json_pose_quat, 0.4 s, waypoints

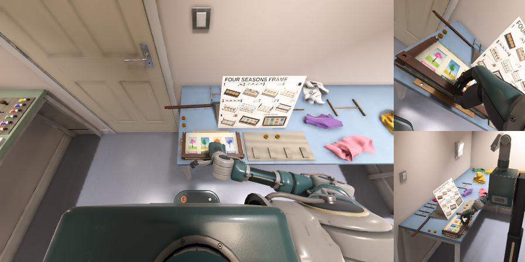R 328 -82 834, 1 -4 -100, 100 1 1, 15, tips 15 28 125, 24 59 125, 6 58 126, -10 43 56, -22 42 51. Base. Head 0 62. Camera 116 -4 1495, 47 0 -88, 0 -100 0
{"arm": {"position": [0.328, -0.082, 0.834], "rotation": [0.018, 0.702, 0.712, -0.008], "gripper": 0.015, "thumb": [0.015, 0.028, 0.125], "index": [0.024, 0.059, 0.125], "middle": [0.006, 0.058, 0.126], "ring": [-0.010, 0.043, 0.056], "little": [-0.022, 0.042, 0.051]}, "base": [0.000, 0.000, 0.000], "head": [0.001, 1.081]}

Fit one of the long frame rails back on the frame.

{"arm": {"position": [0.324, -0.082, 0.833], "gripper": 0.000, "thumb": [0.016, 0.046, 0.120], "index": [0.023, 0.052, 0.123], "middle": [0.006, 0.049, 0.122], "ring": [-0.011, 0.043, 0.056]}}
